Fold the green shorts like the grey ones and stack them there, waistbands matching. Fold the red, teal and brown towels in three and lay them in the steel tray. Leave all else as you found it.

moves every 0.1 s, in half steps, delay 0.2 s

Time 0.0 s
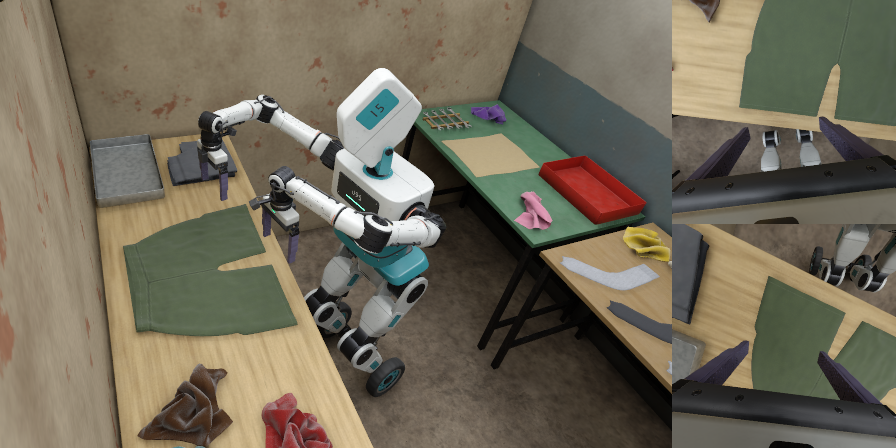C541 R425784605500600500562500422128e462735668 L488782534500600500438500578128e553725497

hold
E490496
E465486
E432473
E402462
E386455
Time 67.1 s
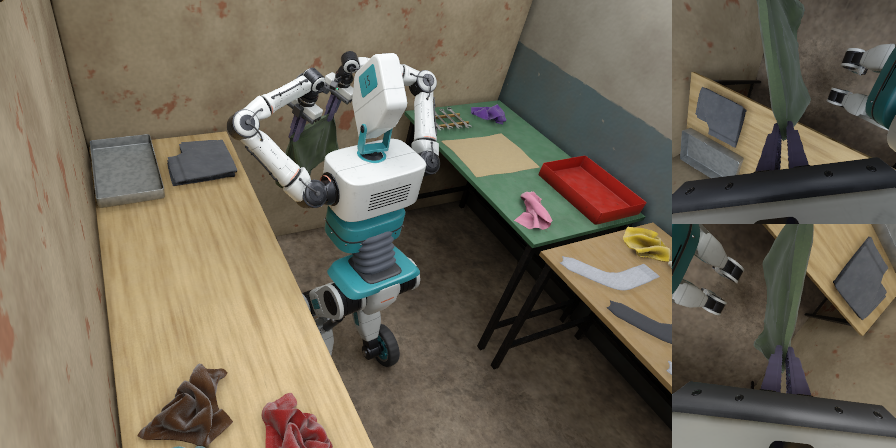C541 R524754696479597516423474558008e610707695 L492754654480597515577526442010e453708593

B500500469
L499500498 B500500477
R498498500 B500500486
hold
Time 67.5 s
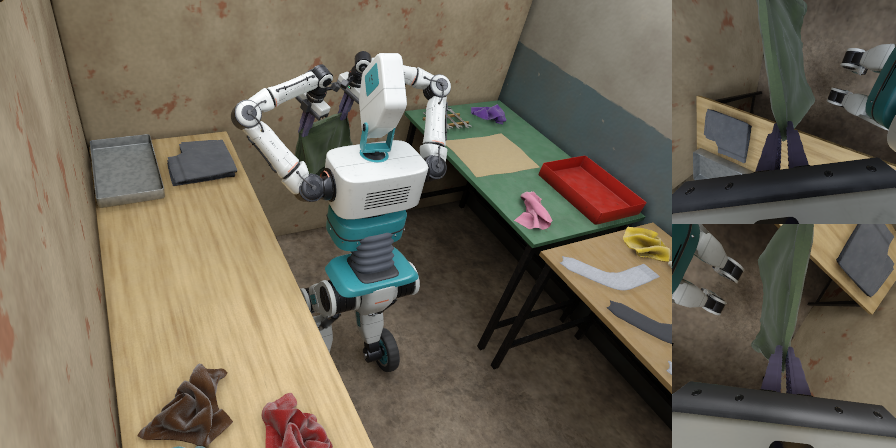C541 R536754701481597518431474567008e622707689 L499754663482597518569526433010e454708607

B506500499
L498498498 B519500500
B533500500
B545500500
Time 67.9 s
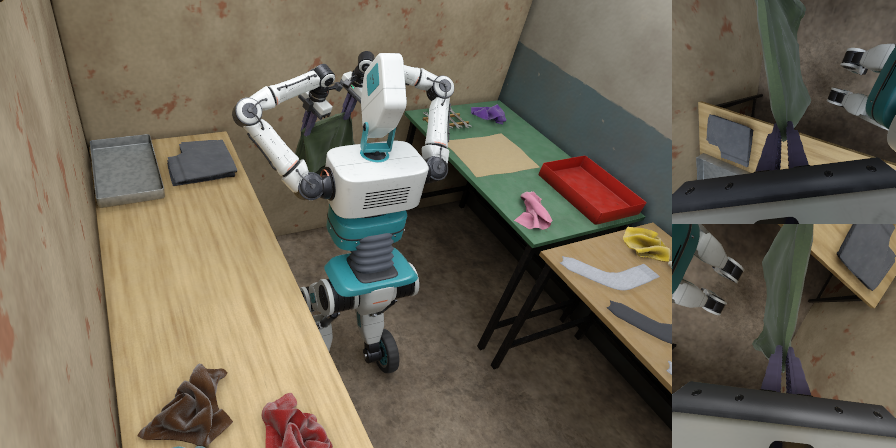C541 R539754702482597519432474569008e624707688 L501754664482597518568526431010e453708611

R499502504 B553500500
B558500500
B559500500
B557500500
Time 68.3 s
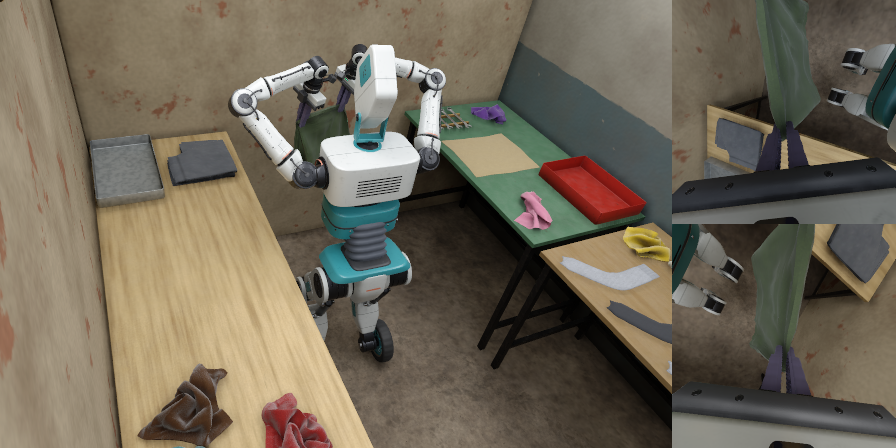C541 R532754719482597519432474569008e617707705 L494754682482597518568526431010e447708628

B551500500
B541500499
B529500499
L501498496 B515500500
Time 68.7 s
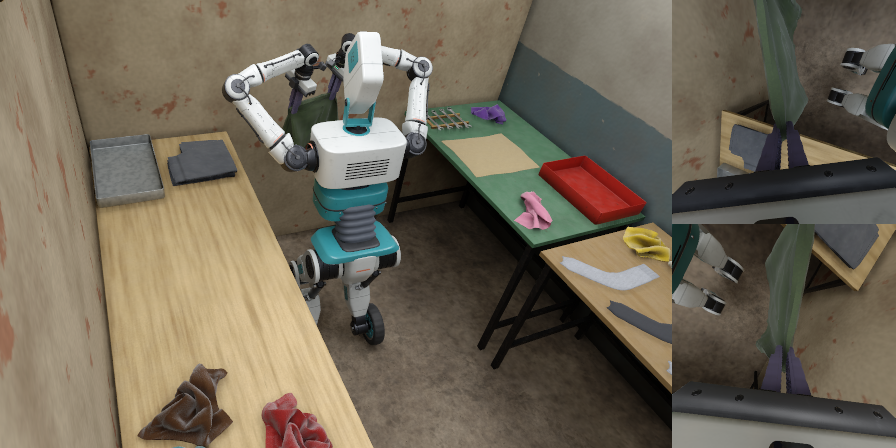C541 R523754743482597518432474569008e608707729 L485754706482597518568525431010e438708651

B504500503
B501500510
B504500520
B509500530
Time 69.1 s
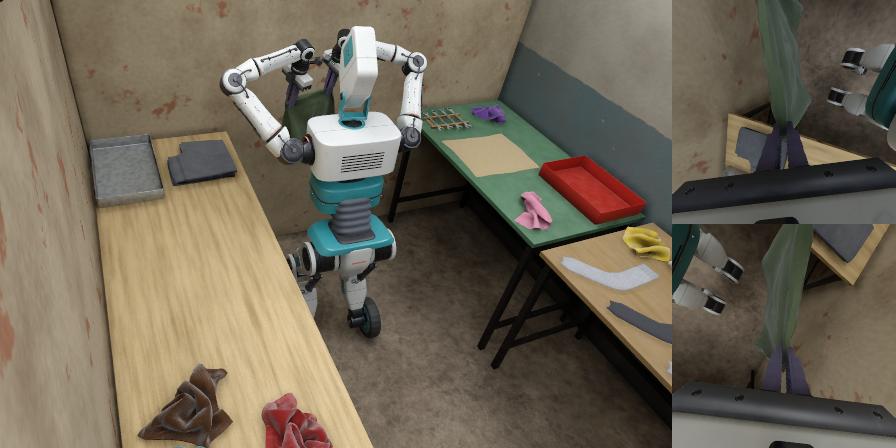C541 R520754751482597518432474569008e605707737 L482754714482597518568525431010e435708659

B513500540
R498500499 L499500498 B515501549
B517501556
B519501563
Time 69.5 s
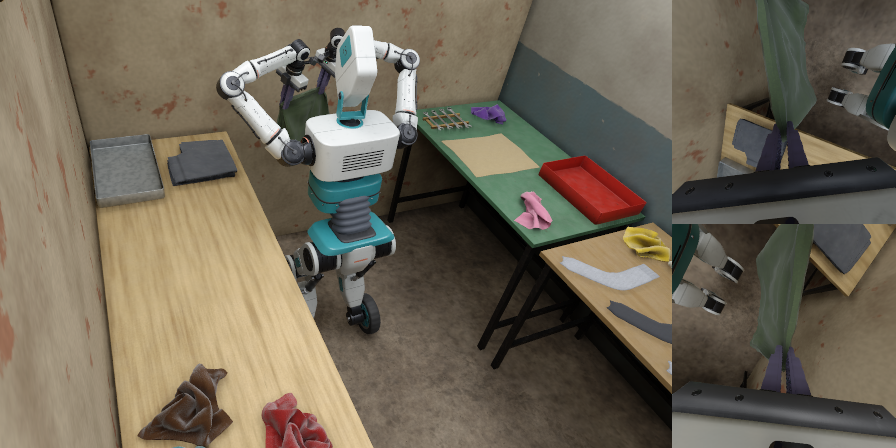C541 R510754751480597517427474563008e596707744 L475754710480597517574526437010e433708652

L498498499 B521501569
R499500502 B522501573
B522502576
B522502578
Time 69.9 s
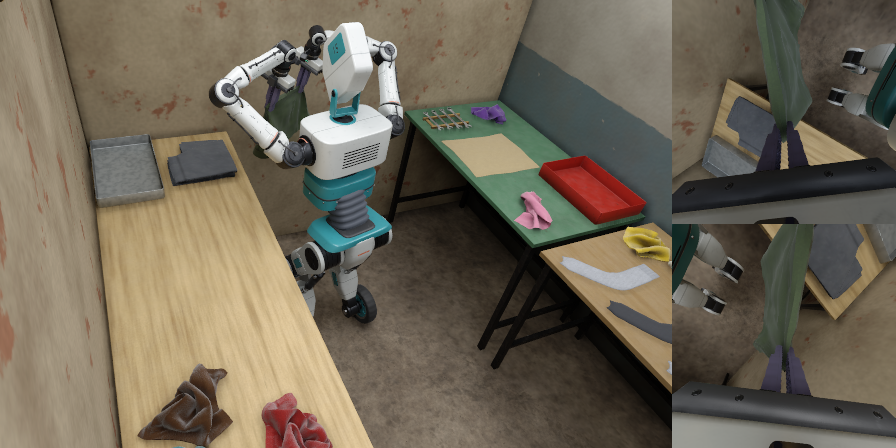C541 R486754748477597513416474548008e572707758 L460754702478597513584526452010e430708637

L500500497 B523502578
R500498500 B522501576
B521501573
B520501569
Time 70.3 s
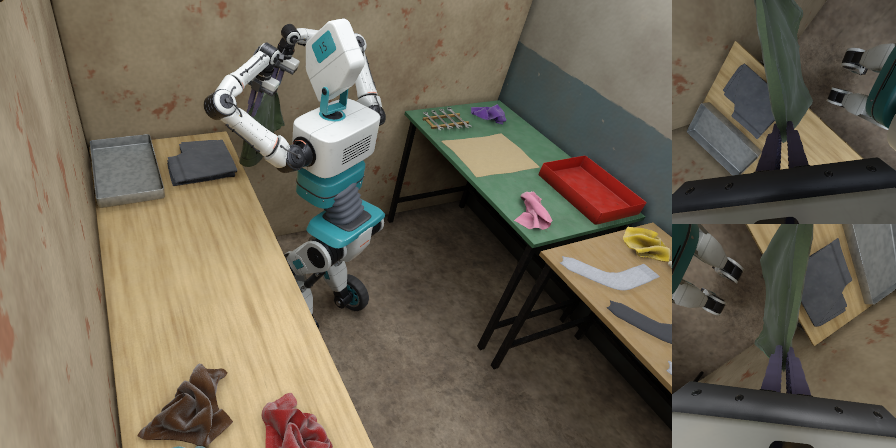C541 R459754739475597507407474526008e540707769 L445754688475597507593526474010e431708617

B519501564
B517501558
B515501550
R503498501 B512501541
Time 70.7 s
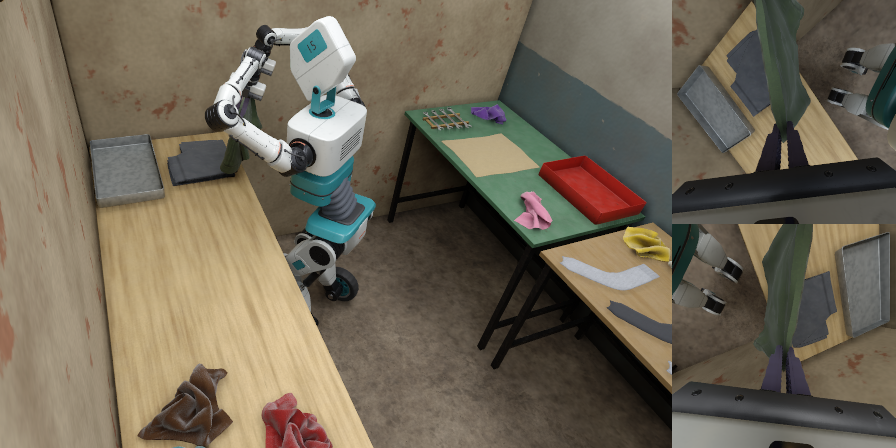C541 R439754727474597502404474508008e509707772 L435754674475597502596526492010e436708600

L501498502 B509500531
R502498503 B506500522
B503500512
hold
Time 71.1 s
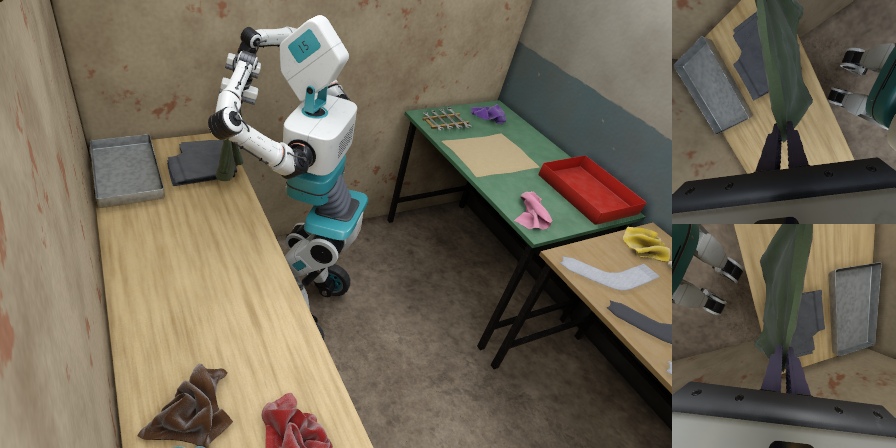C541 R425754715474597498404474493008e491707771 L429754662475597498596525507010e440708591

hold
hold
R501500502 L500500500
hold
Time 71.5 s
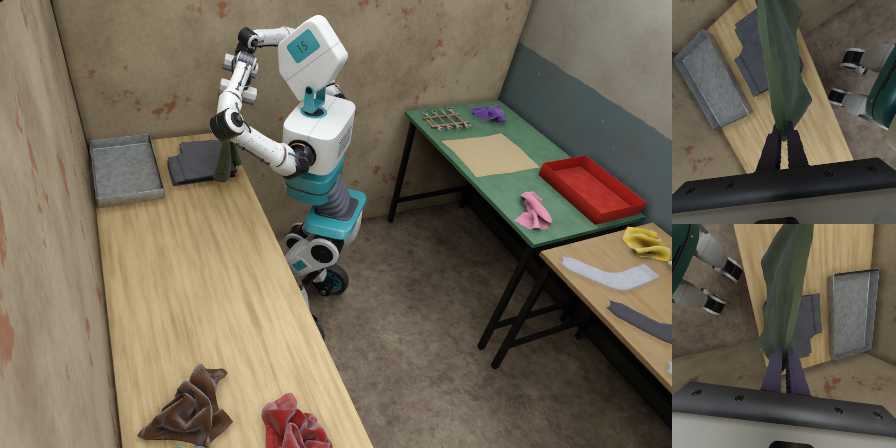C541 R423754713474597498404474491008e488707771 L429754660475597498596526509010e441708589

hold
hold
hold
hold
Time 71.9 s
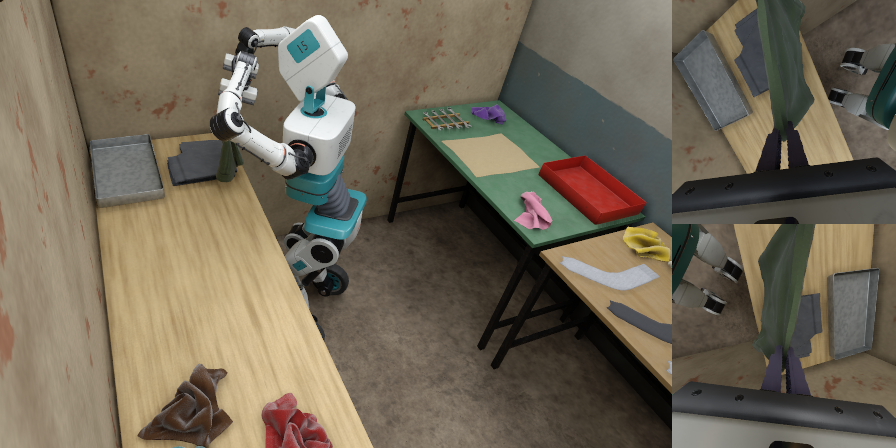C541 R424754713474597498404474491008e488707771 L429754661474597498596526509010e441708590

hold
hold
hold
hold
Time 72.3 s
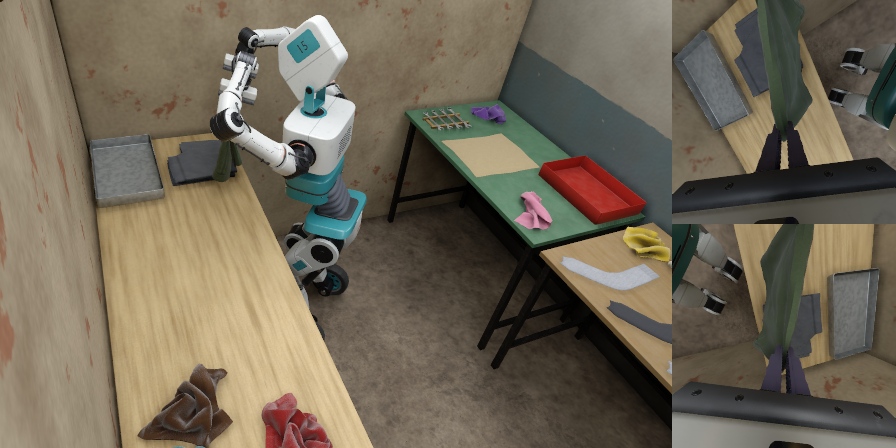C541 R424754713474597498404474491008e488707771 L429754660475597498596526509010e441708590

hold
hold
hold
hold
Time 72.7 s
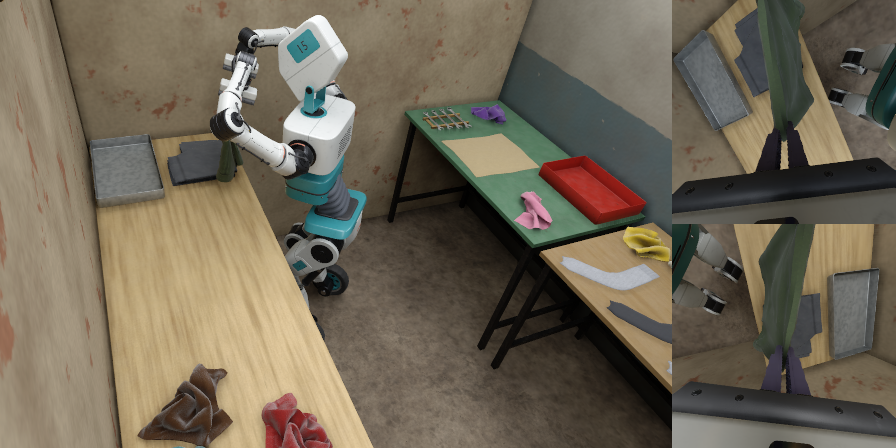C541 R424754713474597498404474491008e488707771 L429754660475597498596526509010e441708590

hold
hold
hold
hold
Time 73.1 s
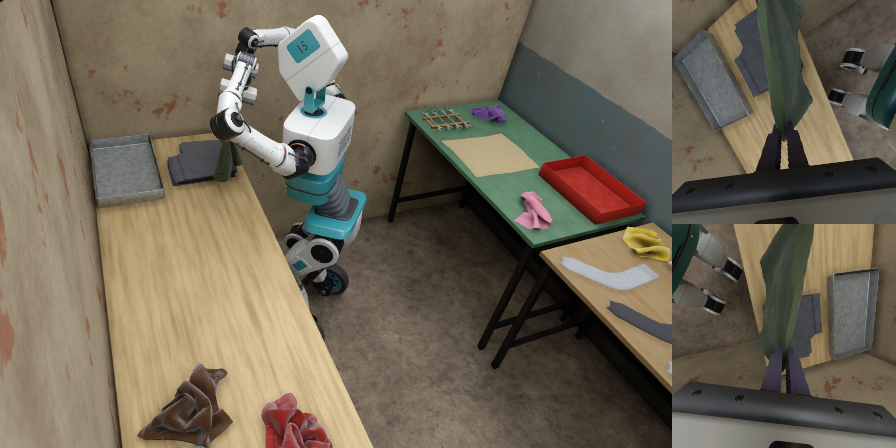C541 R424754713474597498404474491008e488707771 L429754660475597498596526509010e441708590

hold
hold
hold
hold
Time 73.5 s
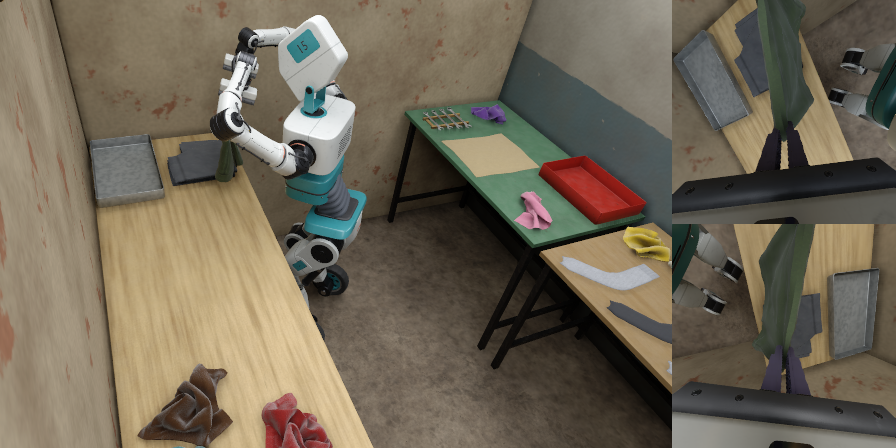C541 R424754713474597498404474491008e488707771 L429754660475597498596526509010e441708590

hold
hold
hold
hold
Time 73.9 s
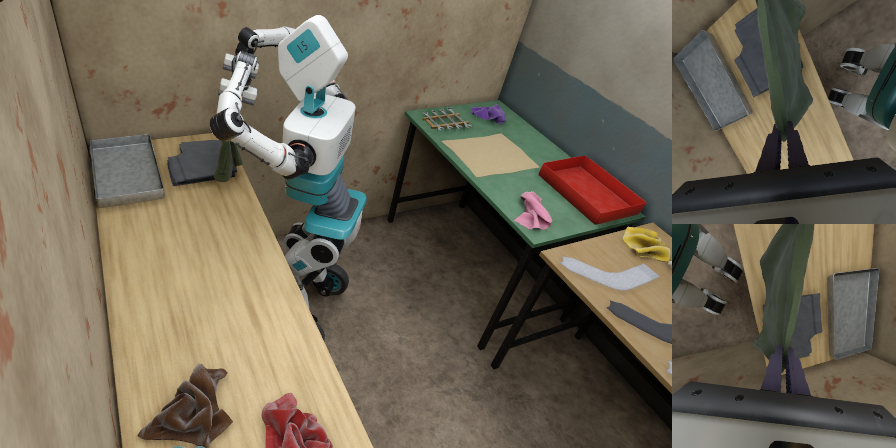C541 R424754713474597498404474491008e488707771 L429754660475597498596526509010e441708590

hold
hold
hold
R494500501 L496500500
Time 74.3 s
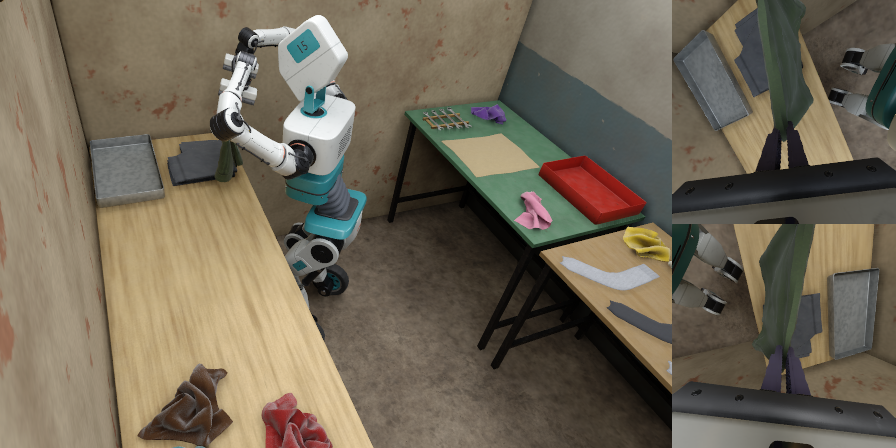C541 R424754713474597498404474491008e488707771 L429754660475597498596526509010e441708590

R486500503499498503500 L487500502499498503500
R475500504498496505500 L481500503496496506500
R469498505496496506500 L476498506496496506500
R461500506496494509500 L470498506496494509500
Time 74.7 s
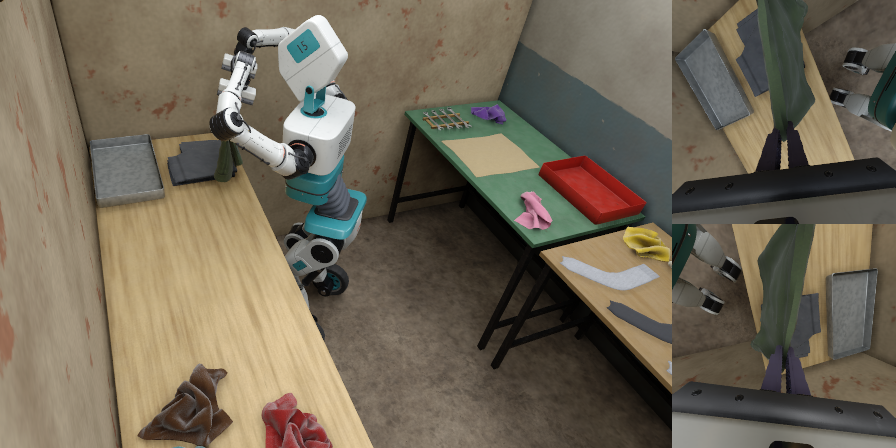C541 R421754714473596497404473490008e488707771 L427754661473596497596527510010e441708590

R454500506496494511500 L463500507495494512500e506484517
R445498507495494512500 L458500510495494512500e516476519
R441500507493492513500 L455500509495492512500e509482522
R438500507494492514500 L451500509496492513500e499492525
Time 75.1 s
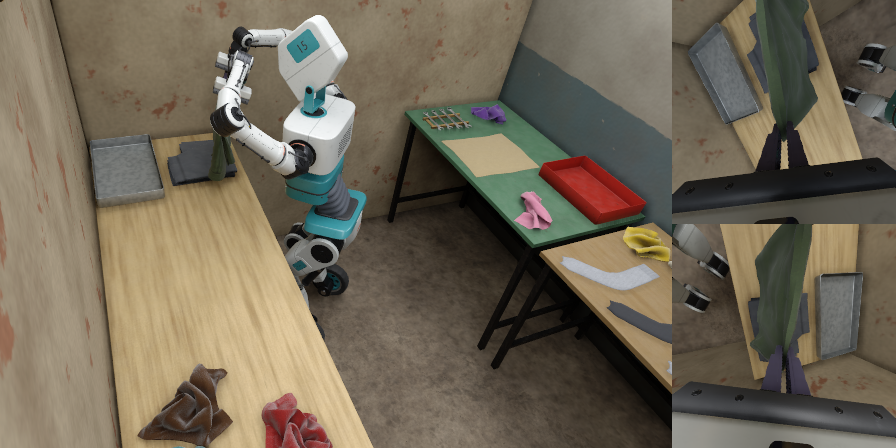C541 R412754715467594493407466487008e485710772 L420754662467594492593534513010e441706594

R437500508496492513500 L451500509496492513500
R438500507496492513500 L453500508494492514500
R438500507495492516500 L451502509495492516500
R437502509495492516500 L452502511497492515500
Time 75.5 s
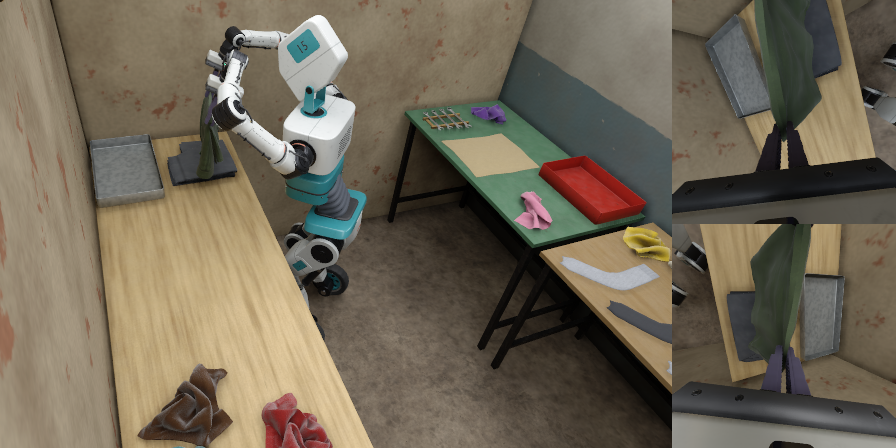C541 R398754716459590486411457483007e482714772 L409754664459590486589543517010e441704599

R437502508497492515500 L451502509496492513500
R438502507496494513500 L451502509496494513500e497496526
R438502507497494515500 L453504508497494515500
R438502507497494515500 L453502508497494517500
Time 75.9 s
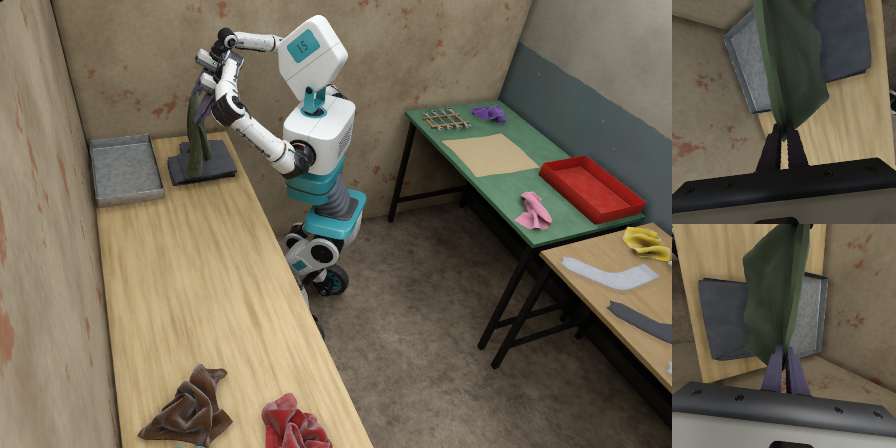C541 R384755718451585480418447480007e478719772 L398755667451585480583552521010e439704605

R437504505497494515500 L450504507497494515500
R437506505499494516500 L449506506498494514500
R437508505499494516500 L452508507498494514500
R439510504499496516500 L454512506498494514500
